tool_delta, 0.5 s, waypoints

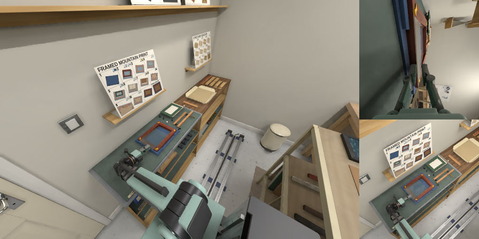R -240 795 565, 54 20 82, 11 -98 17, 13. Base. Head -56 42. Camera 841, 0 67 74, 100 0 0

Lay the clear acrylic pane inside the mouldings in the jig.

R500506489514500500500 B500500500
